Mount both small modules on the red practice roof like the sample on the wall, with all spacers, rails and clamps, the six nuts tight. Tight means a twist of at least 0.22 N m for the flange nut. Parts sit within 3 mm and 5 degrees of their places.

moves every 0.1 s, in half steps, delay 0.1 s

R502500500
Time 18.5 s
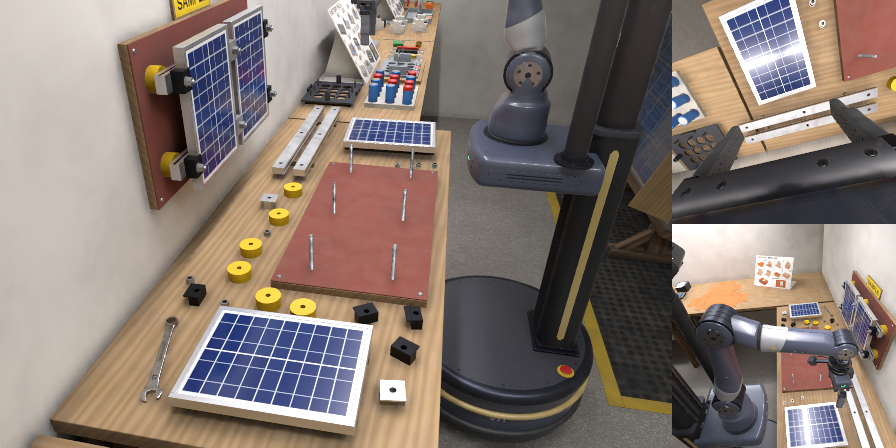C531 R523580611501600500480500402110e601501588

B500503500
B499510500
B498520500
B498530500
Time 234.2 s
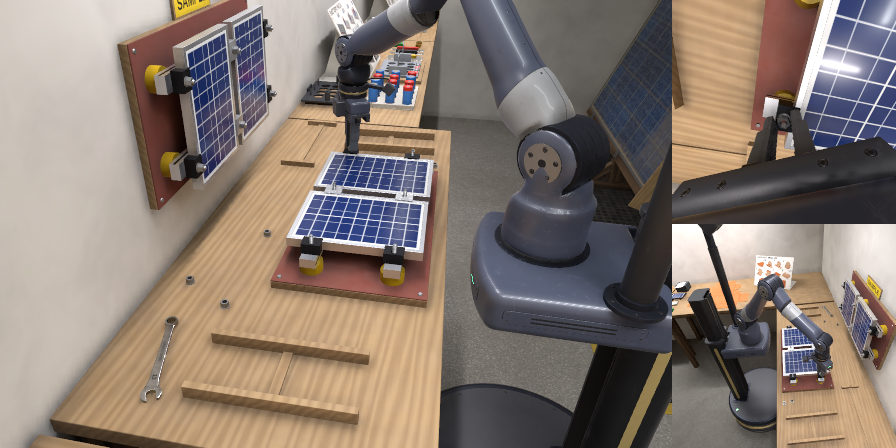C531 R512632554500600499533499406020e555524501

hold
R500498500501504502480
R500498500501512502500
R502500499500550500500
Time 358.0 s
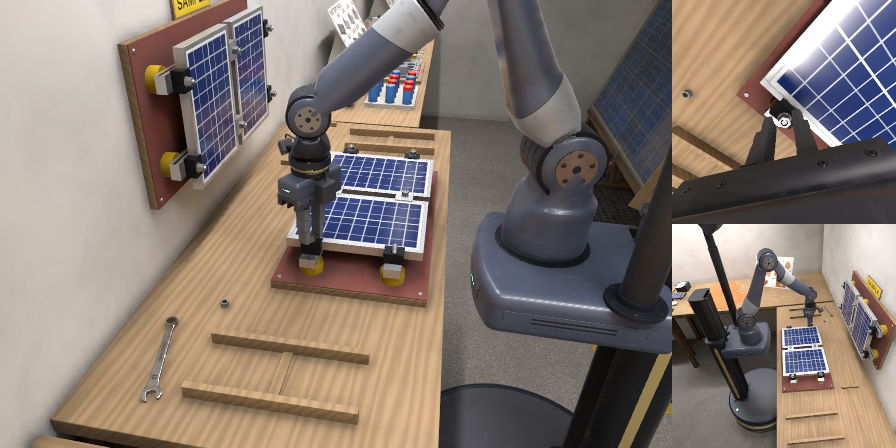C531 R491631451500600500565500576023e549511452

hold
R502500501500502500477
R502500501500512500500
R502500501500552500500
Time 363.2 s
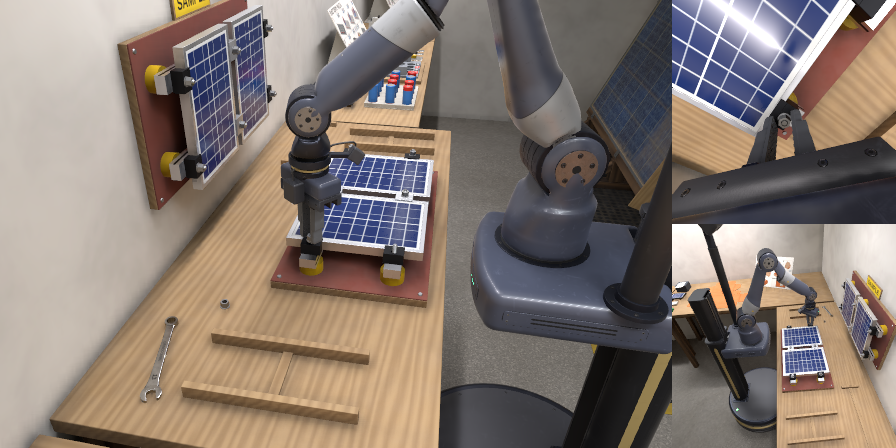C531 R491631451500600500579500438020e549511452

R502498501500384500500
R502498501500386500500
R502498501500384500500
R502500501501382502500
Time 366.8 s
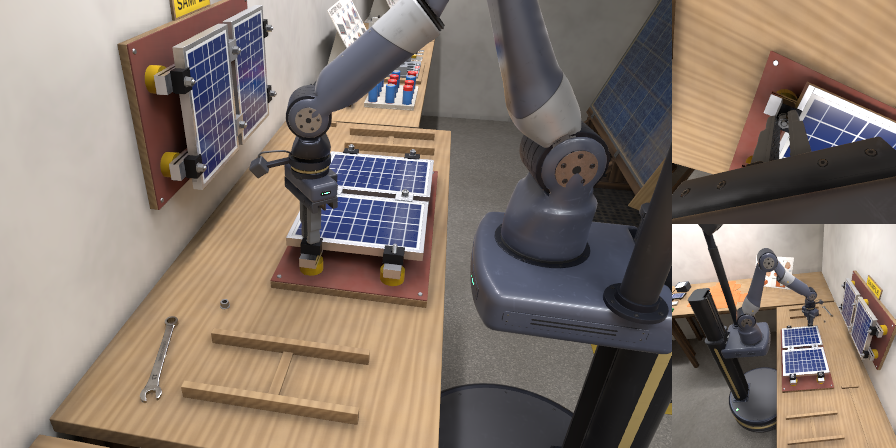C531 R491632451500600500471500596014e549511452

hold
hold
hold
R502500501500498500510
R502500501500488500506
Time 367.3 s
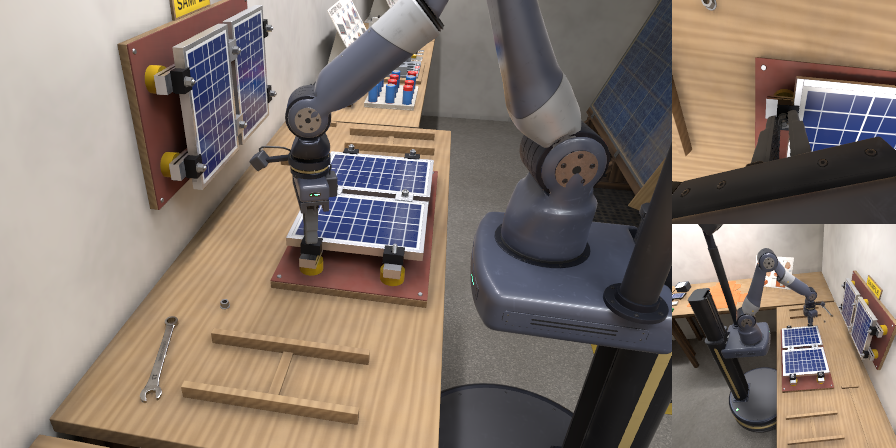C531 R491632451500600500481500598014e549511452

R502500501500446500500
R502498501500404500500
R502498501500386500500
R502498501500384500500
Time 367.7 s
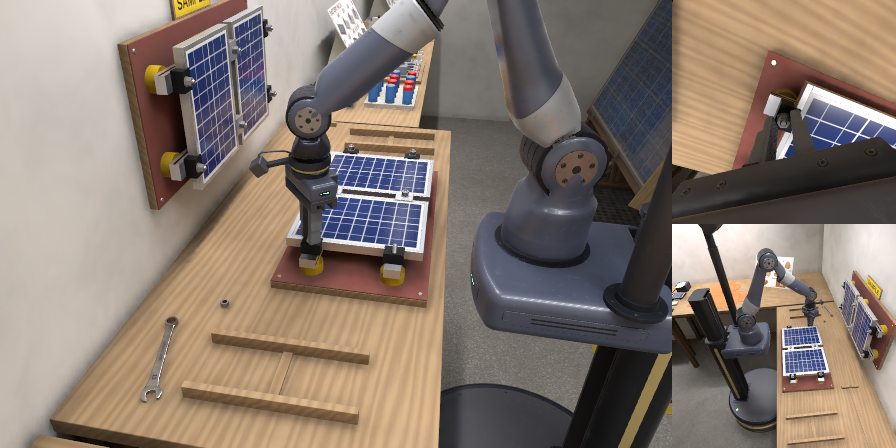C531 R491632451500600500437500578020e549511452

R502500501502382499500
R502500499501386502500
R500498500501384502500
R501498502500384500500
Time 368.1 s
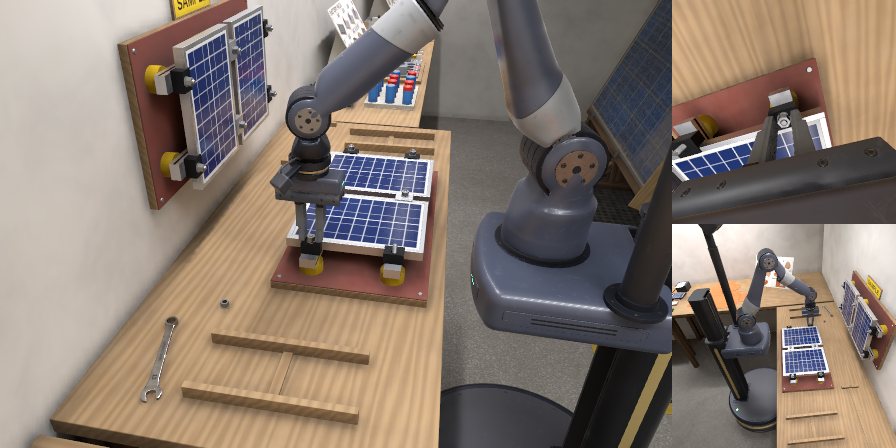C531 R491632451500600500400500501020e549511452

R502498501500382500500
R502500501500382500500
R502500501500382500500
R500500500502384499500
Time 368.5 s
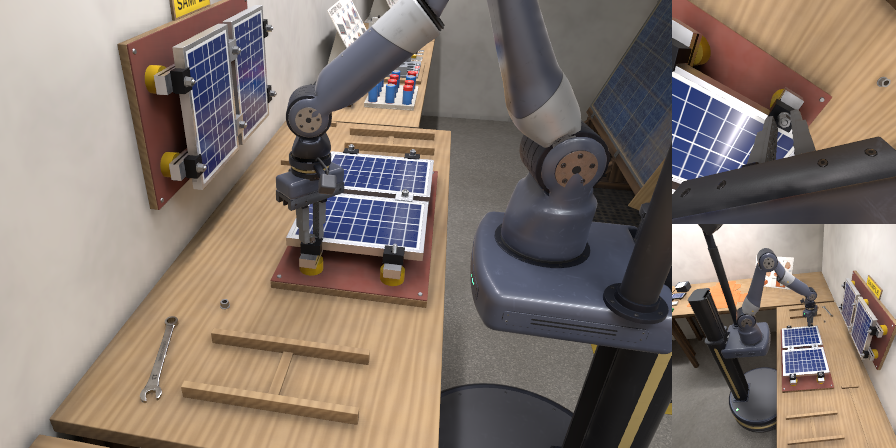C531 R491632451500600500436500423020e549511452

R500498500501382502500
R502498499500382500500
R502498501500382500500
R501500502501384502500
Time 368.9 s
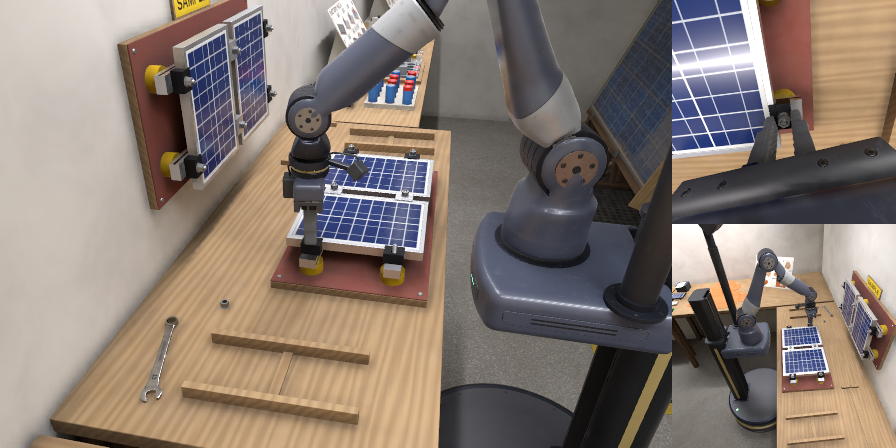C531 R491632451500600500518500402020e549511452

R501500502501382502500
R502498501502384499500
R502498501502382499500
R502500499500382500500
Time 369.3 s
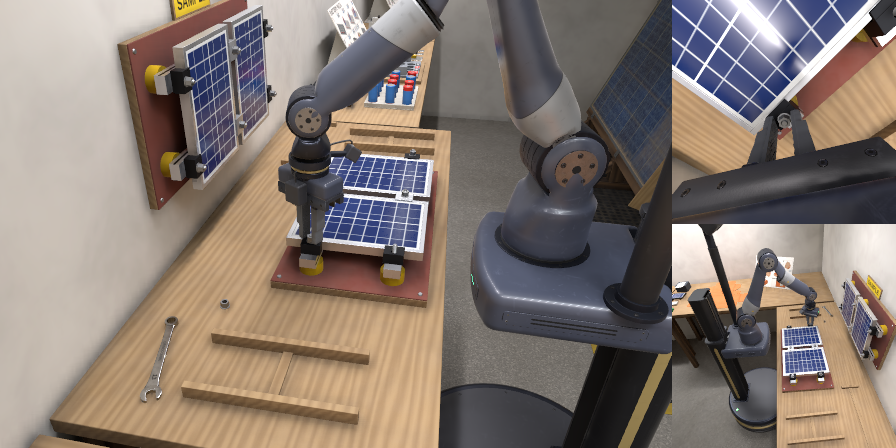C531 R491632451500600500587500452020e549511452

R502500499500382500500
R501498502501384502500
R501498502501384502500
R502498501500384500500
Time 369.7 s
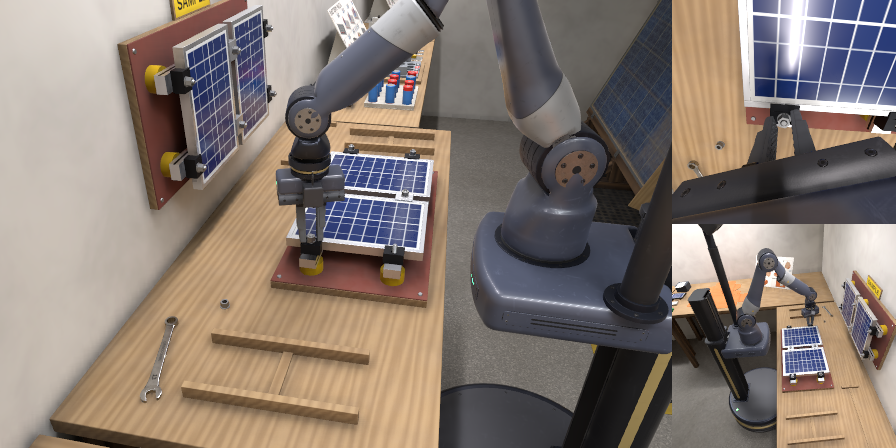C531 R491632451500600500593500537020e549511452

R502500499500382500500
R502500501500390500500
R502498501500434500500
hold
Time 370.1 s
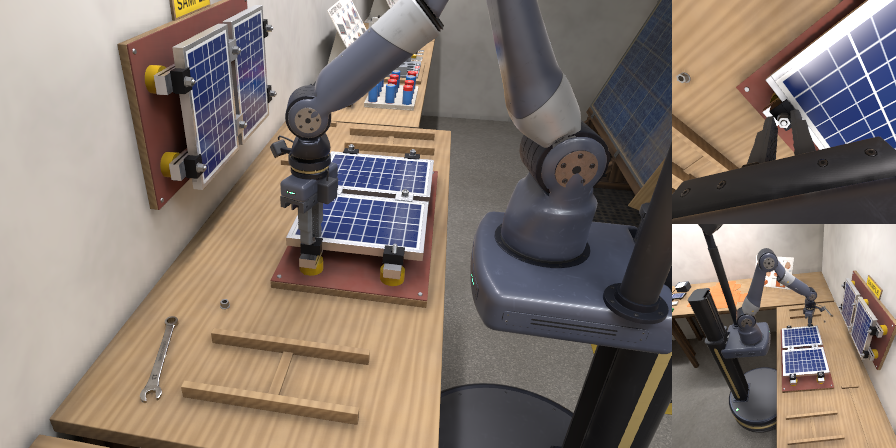C531 R491632451500600500537500593020e549511452

R500498500501496502500
hold
hold
R502500501500504500480
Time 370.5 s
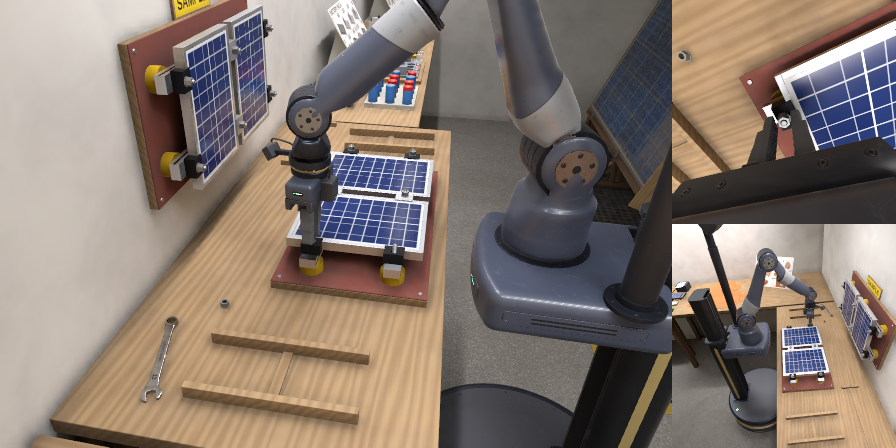C531 R491632451500600500532500595020e549511452

R502500501500514500500
R502500501500552500500
R501500502500594500500
R501500502499614498500
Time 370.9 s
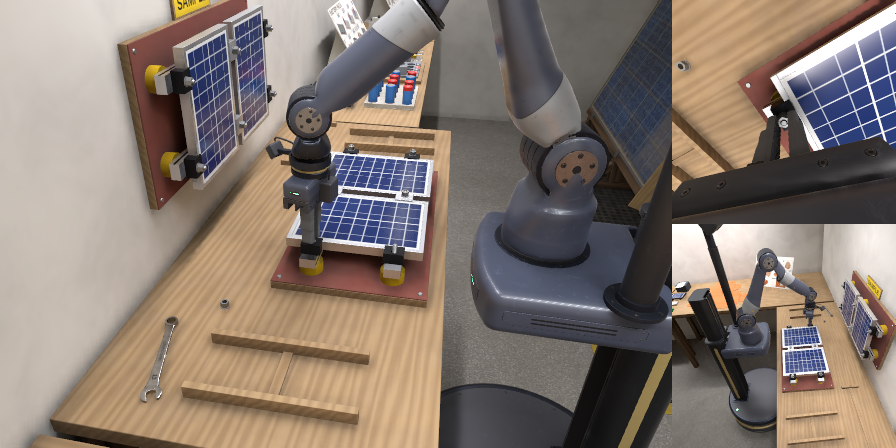C531 R491632451500600500557500582012e549511452

R501500502498616501500
R502500501498618501500
R502500501500616500500
R502500501500614500500
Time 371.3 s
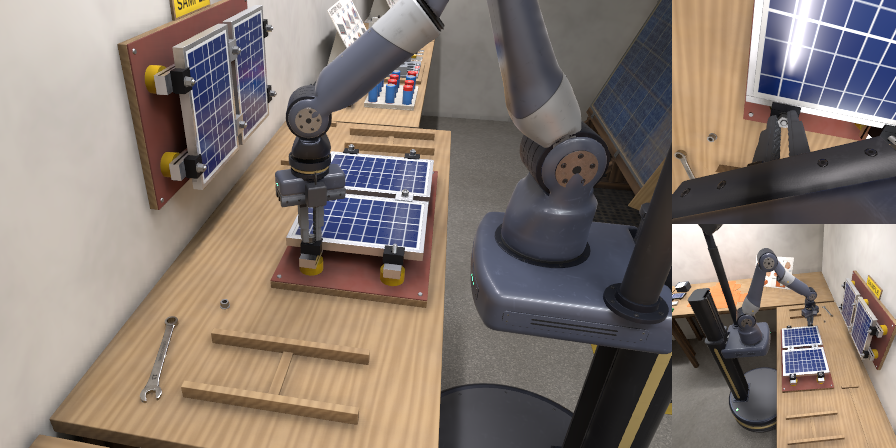C531 R491632451500600500600500508012e549511452

R502500501498616501500
R502500501498618501500
R502500501498618501500
R502500501498616499500
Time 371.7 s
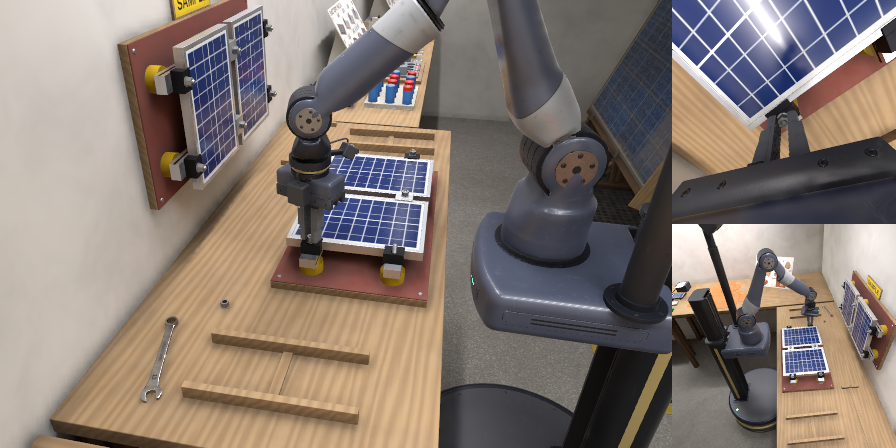C531 R491632451500600500570500429012e549511452

R502500501498616499500
R502500501500618500500
R502500501500616500500
R502500501498614501500
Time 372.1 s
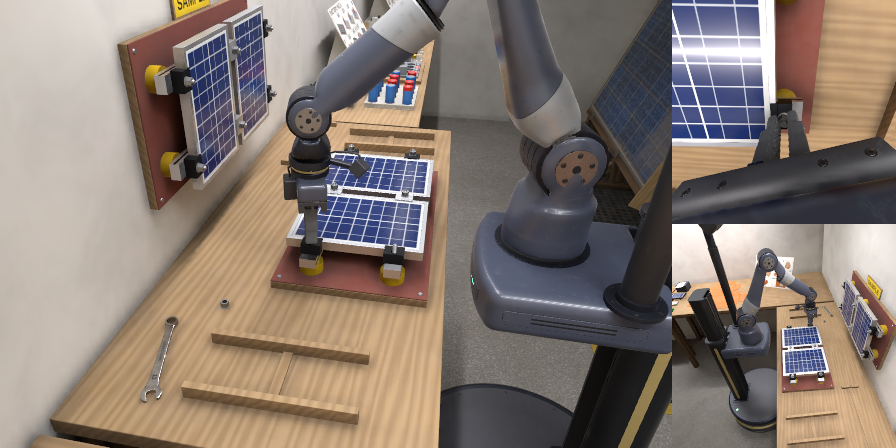C531 R491632451500600500489500401012e549511452

R502500501498616501500
R502500501498618499500
R502500501498616499500
R502500501500618500500
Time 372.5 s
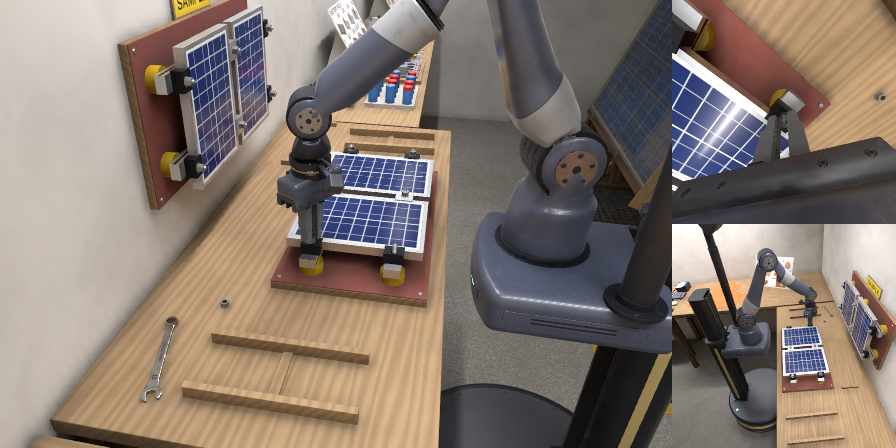C531 R491632451500600500416500446012e549511452

R502500501500616500500
R502500501500616500500
R502500501500616500500
R502500501498614501500
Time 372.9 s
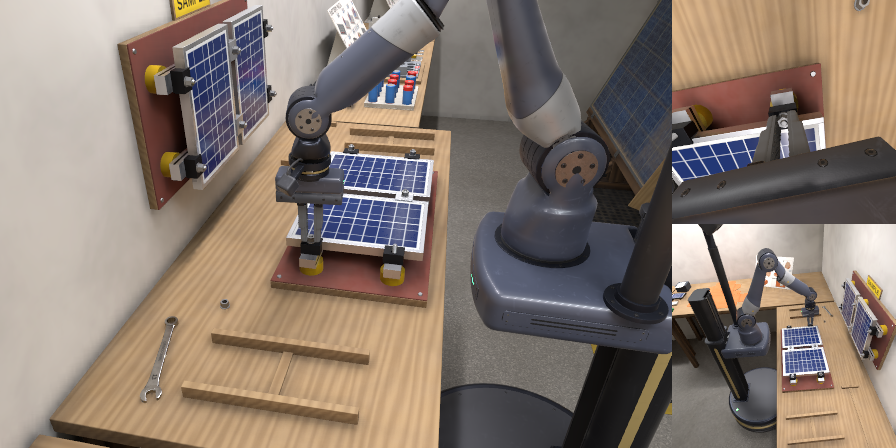C531 R491632451500600500405500530012e549511452

R502500501498616501500
R502500501498620501500
R502500501500610500500
R502500501500568500500
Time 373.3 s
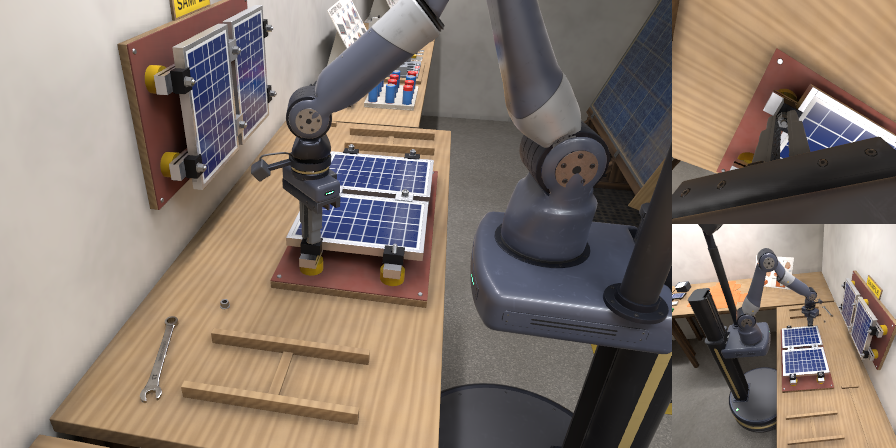C531 R491632451500600500462500592012e549511452

R502500501500524500500
hold
hold
R501500502500498500510
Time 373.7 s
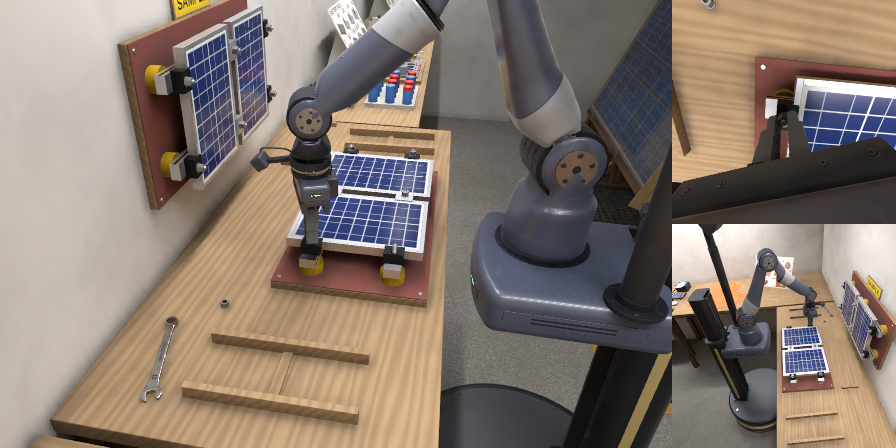C531 R491632451500600500481500598012e549511452

R501500502500488500508
R501498502500448500500
R502498499500406500500
R502498499500388500500
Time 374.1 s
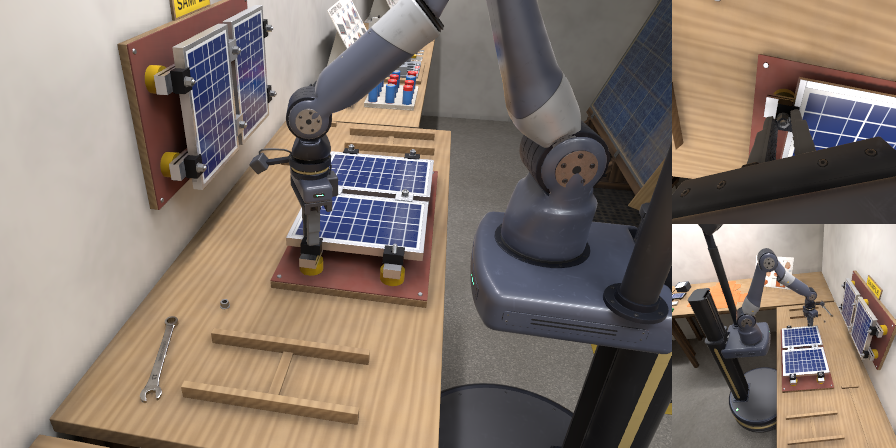C531 R491632451500600500455500589020e549511452

R502498501500386500500
R501498502500386500500
R501500502500384500500
R500500500500384500500
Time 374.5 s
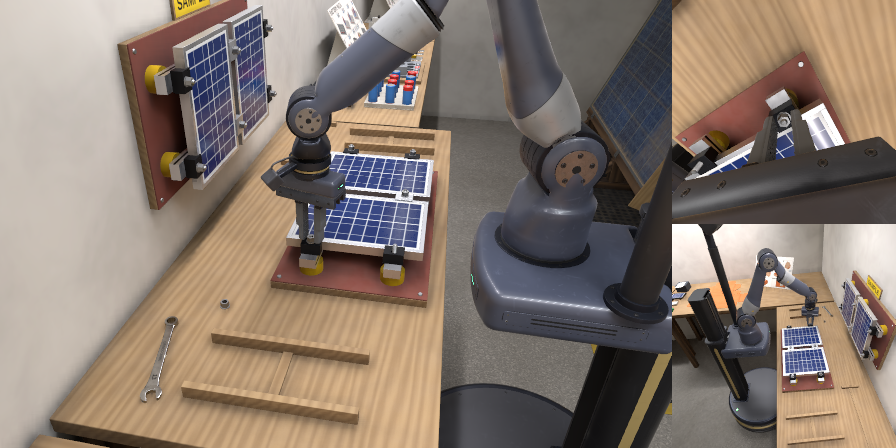C531 R491632451500600500403500524020e549512452

R502498499501386502500
R502498501501384502500
R502500501500384500500
R501500502502384499500
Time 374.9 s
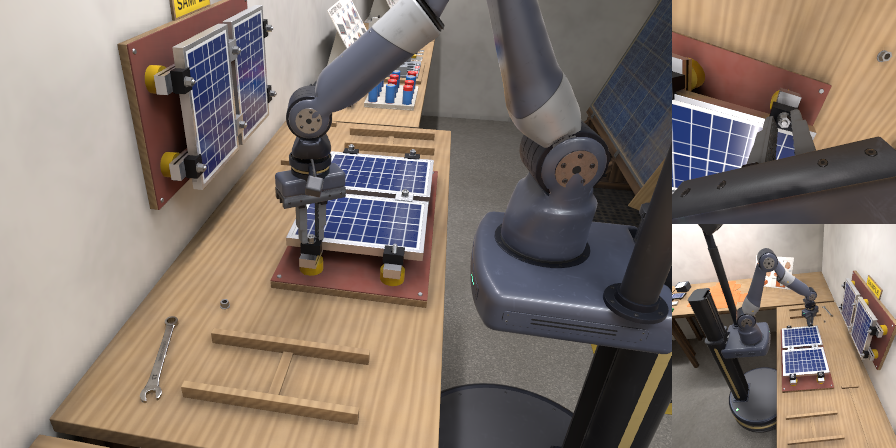C531 R491632451500600500419500442020e549511452

R501498502502384499500
R502498499500384500500
R502500499500388500500
R502500501500386500500
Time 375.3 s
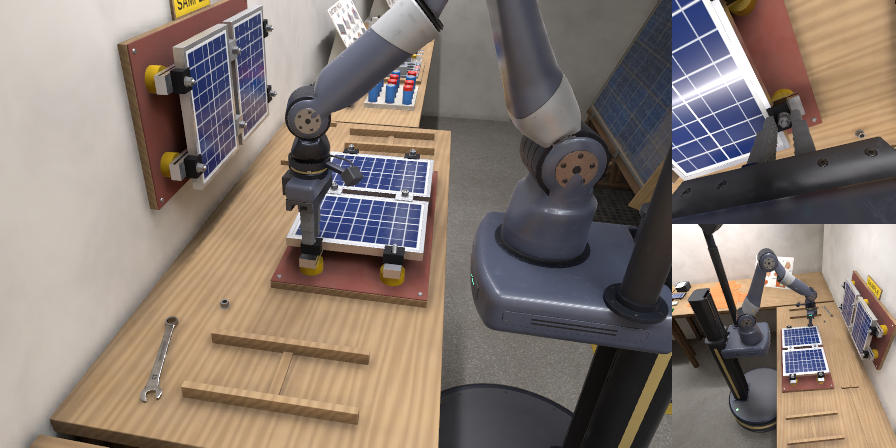C531 R491632451500600500493500400020e549511452

R502498501500386500500
R501498502500384500500
R501500502501384502500
R502500499501386502500
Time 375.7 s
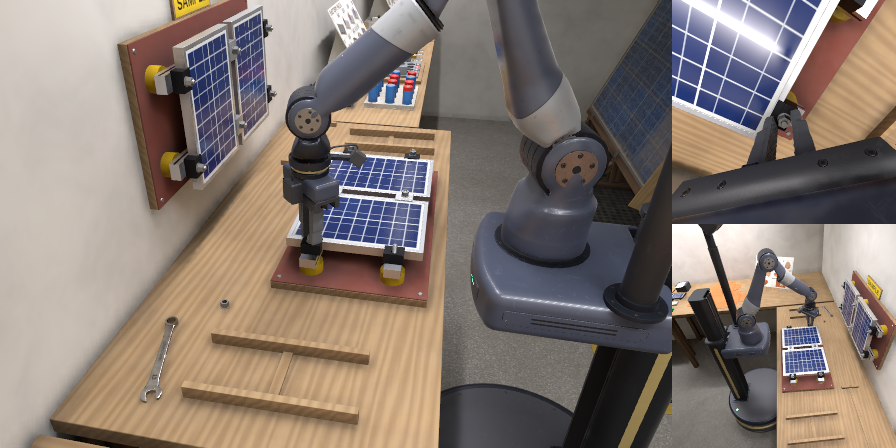C531 R491632451500600500571500430020e549511452

R502498499500386500500
R501498502500386500500
R501500502500386500500
R502500501502384501500
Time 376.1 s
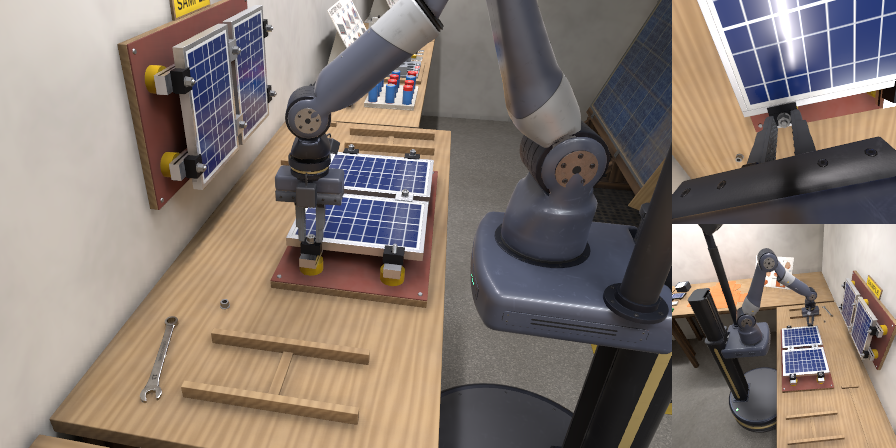C531 R491632451500600499600500509020e549512452

R502498499501394502500
R502498499500434500500
R501498502500478500500
R502500501500496500500
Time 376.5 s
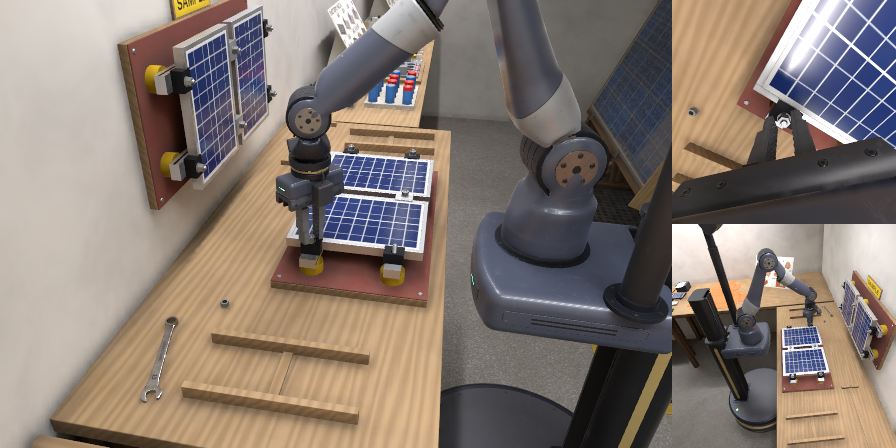C531 R491632451500600500576500565020e549511452

hold
R502500501500500500480
R501498502500502500500
R500498500500512500500
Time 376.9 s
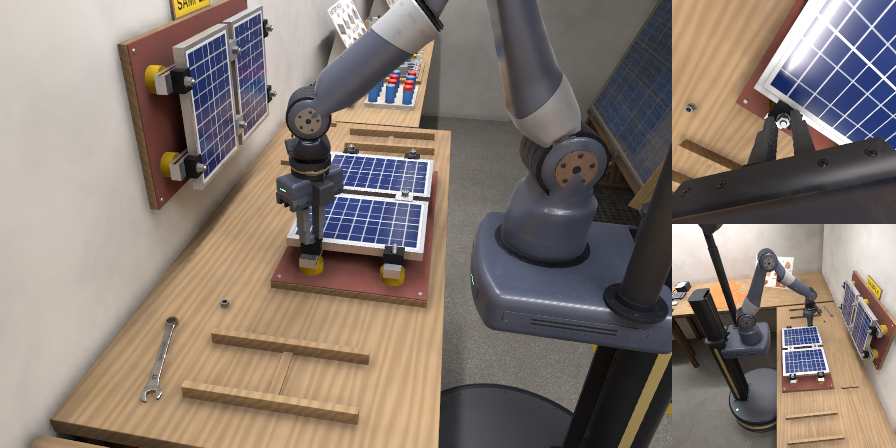C531 R491632451500600500575500566013e549512452

R502498501500552500500
R502498501500592500500
R502498501500610500500
R502498501500614500500
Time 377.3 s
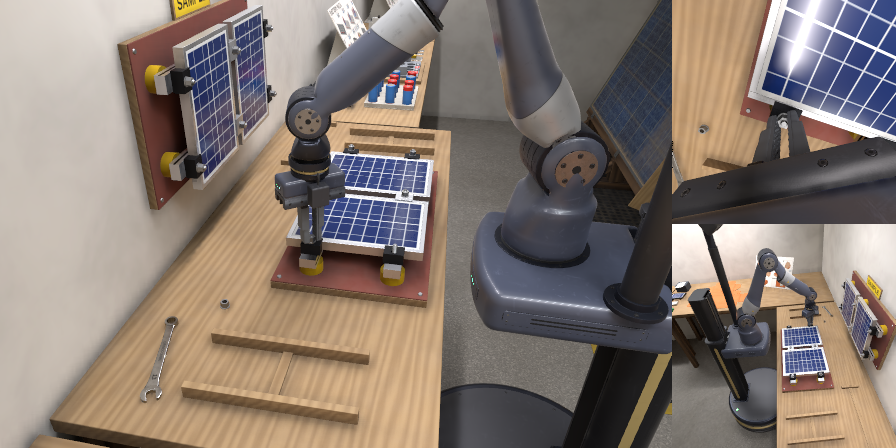C531 R491632451500600500597500523012e549512452

R502498501498614501500
R502498501498616501500
R502498501500616500500
R502498501500614500500
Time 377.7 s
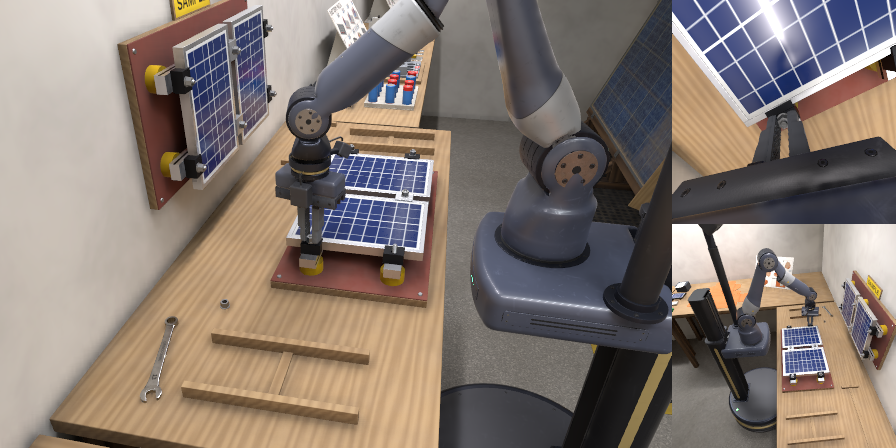C531 R491632451500600500581500441012e549511452

R502498501498616501500
R502498501498616501500
R502498501498616501500
R502498501498616499500
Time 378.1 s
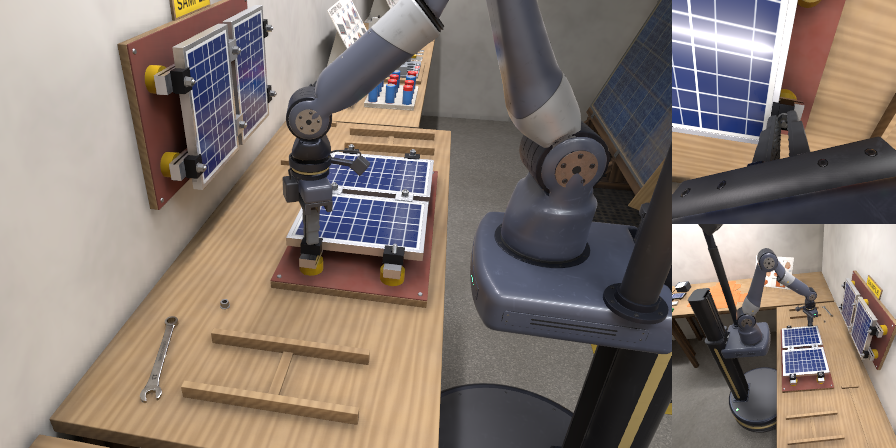C531 R491632451500600500506500400012e549511452

R502498501498614499500
R502498501500614500500
R502498501500614500500
R502498501498614501500
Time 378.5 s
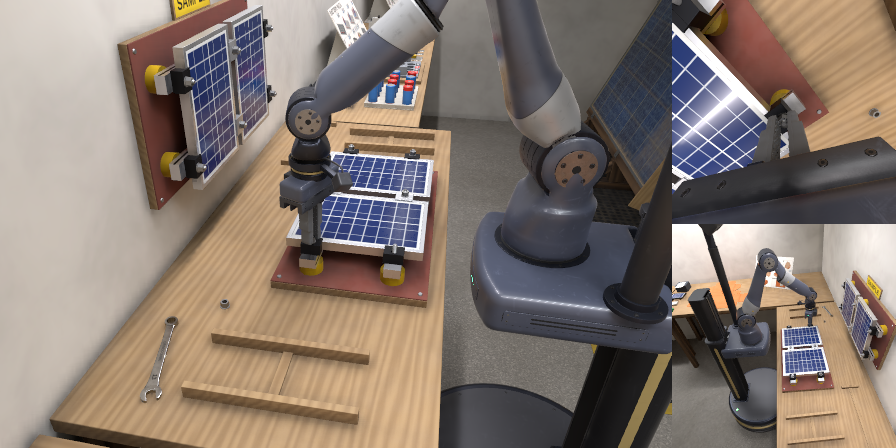C531 R491632451500600500428500431012e549512452

R502498501498614501500
R502498501500614500500
R502498501500614500500
R502498501498614501500
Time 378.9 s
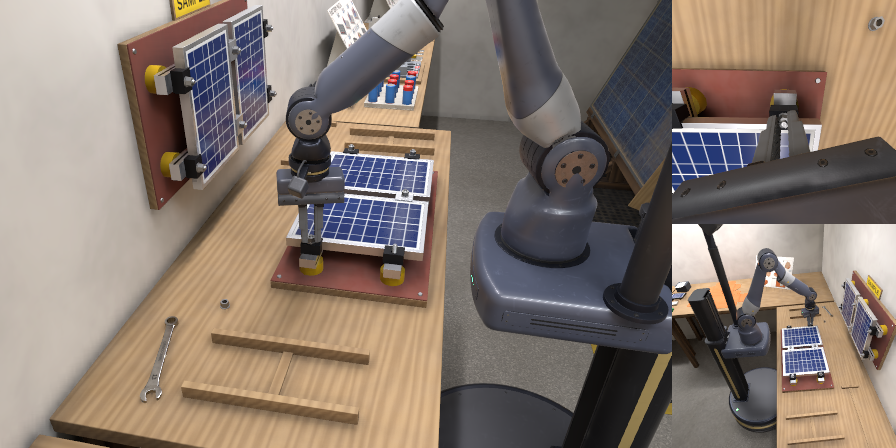C531 R491632451500600500400500510012e549512452

R502498501498616501500
R502498501498616501500
R502498501500614500500
R502498501499606498500
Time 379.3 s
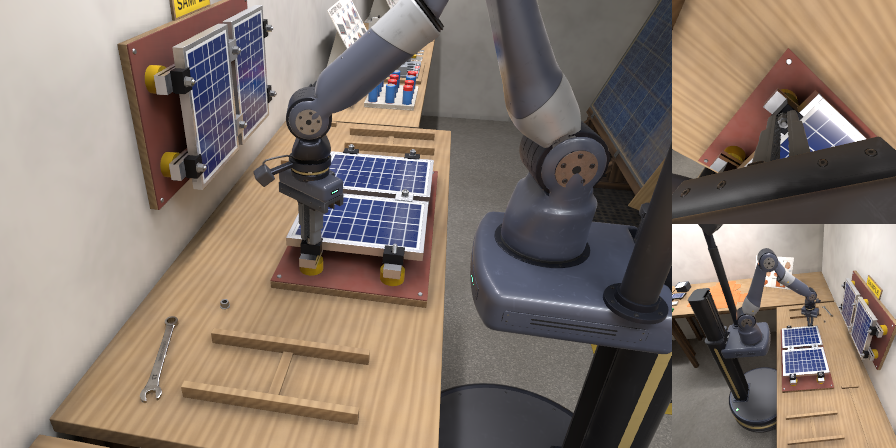C531 R491632451500600500443500582012e549511452

R502498501500568500500
R502498501500522500500
hold
hold
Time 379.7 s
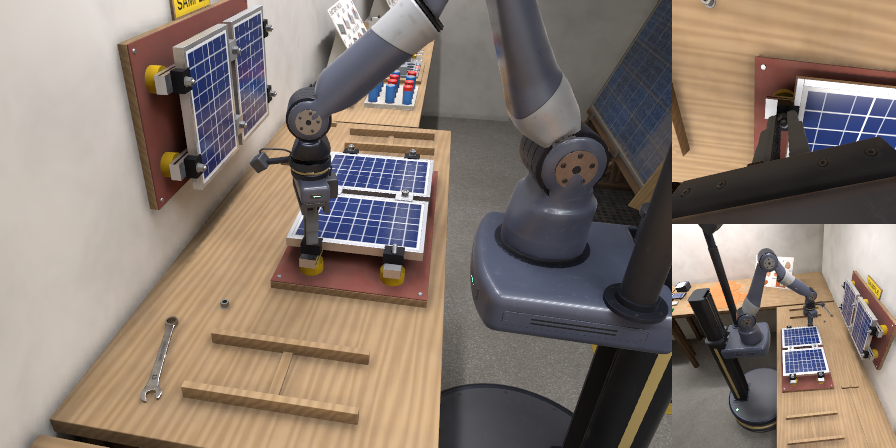C531 R491632451500600500481500598012e549512452

R502498501500498500510
R502498501500488500508
R502498501500450500500
R501498502500412500500
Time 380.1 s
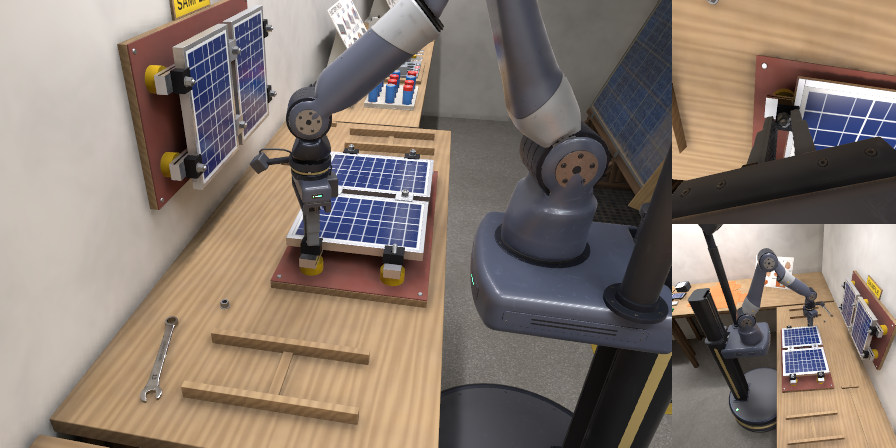C531 R491632451500600500464500593020e549511452

R501500502500394500500
R500500500500388500500
R502498499500390500500
R502498499500390500500
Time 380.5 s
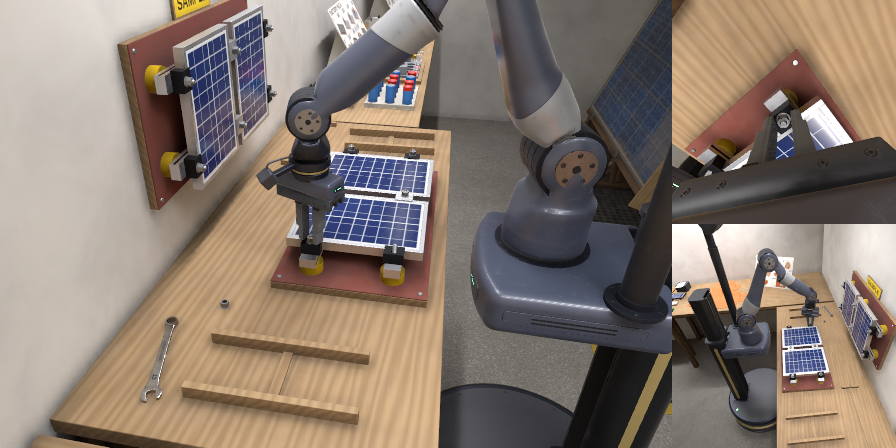C531 R491632451500600500407500538020e549512452

R502498501500390500500
R501500502500388500500
R501500502500392500500
R502500501501390502500
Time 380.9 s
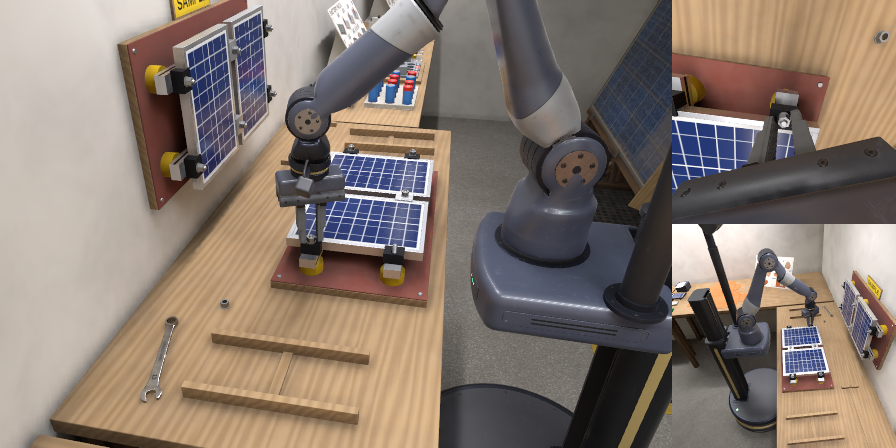C531 R491632451500600500410500457020e549512452

R502498501501390502500
R502498499500390500500
R500498500500390500500
R501500502500390500500
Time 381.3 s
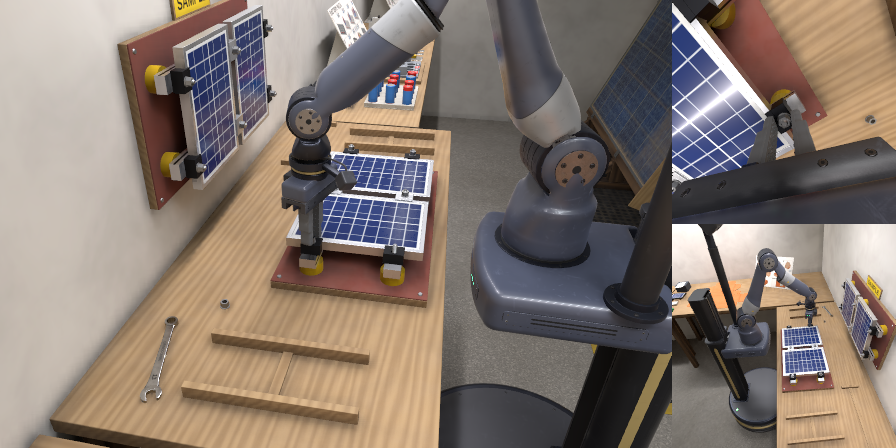C531 R491632451500600500471500404020e549512452

R502498501502390499500
R502498501502390501500
R502498499501390502500
R502500501500390500500
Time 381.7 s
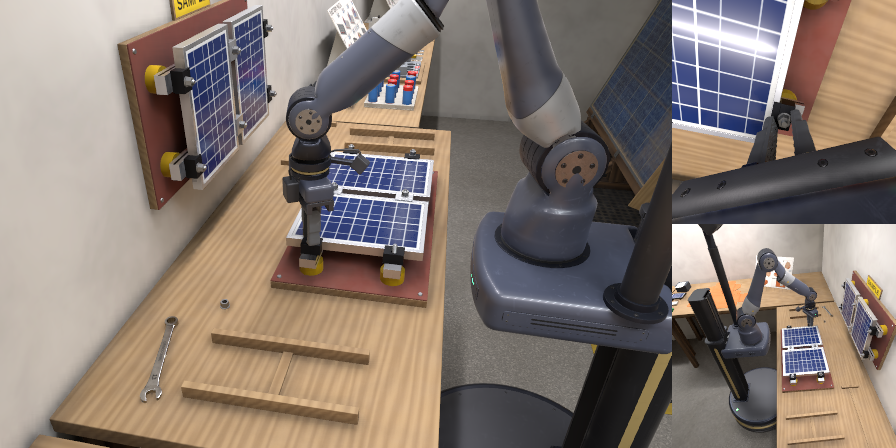C531 R491632451500600500551500414020e549511452

R501500502500390500500
R501500502500396500500
R502498499500436500500
R502498499
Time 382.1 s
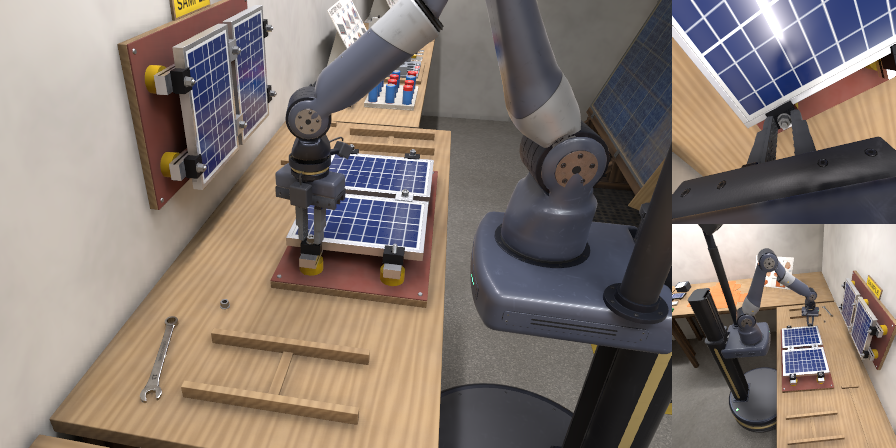C531 R491632451500600500594500466020e549512452

R501498502500496500500
R501500502
hold
R502498499500500500480
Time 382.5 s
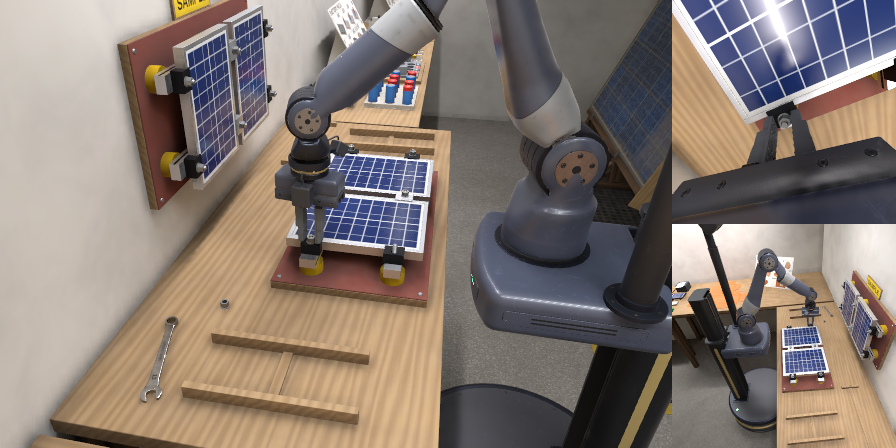C531 R491632451500600500595500468020e549512452

R502498501500502500500
R502498501500512500500
R502500501500552500500
R502500501500592500500
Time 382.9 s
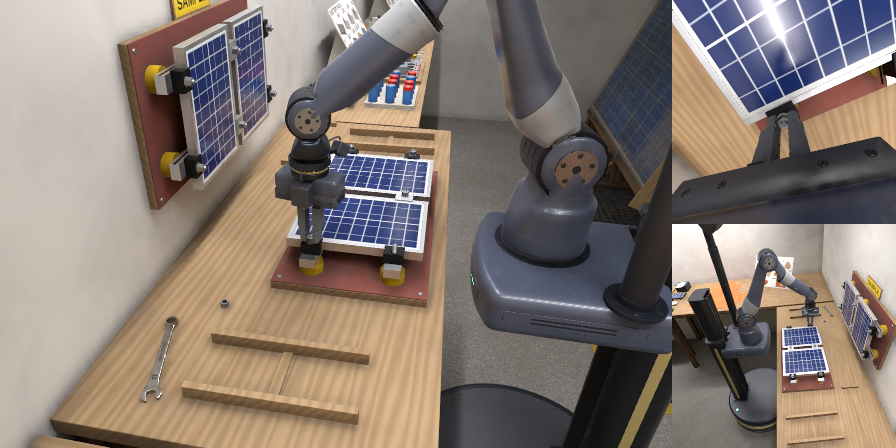C531 R491632451500600500588500452012e549512452

R502500501500610500500
R501500502500614500500
R501500502500614500500
R501500502500614500500
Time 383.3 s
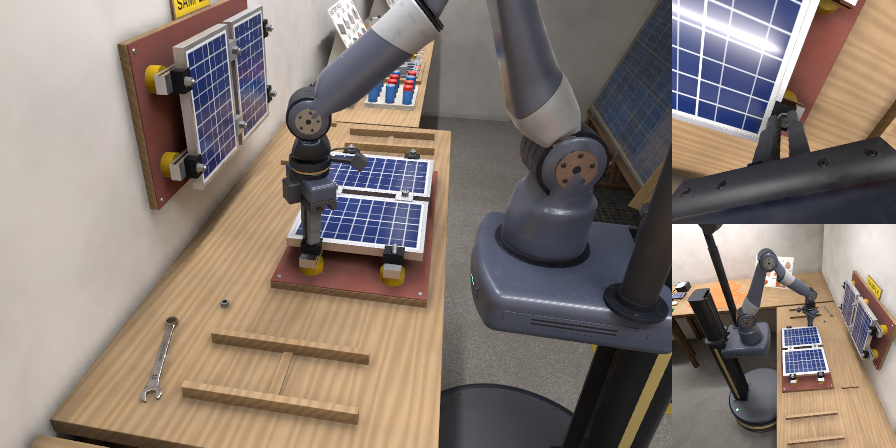C531 R491632451500600500522500402012e549512452

R501500502500612500500
R501500502498614501500
R501500502498616501500
R501500502498614501500
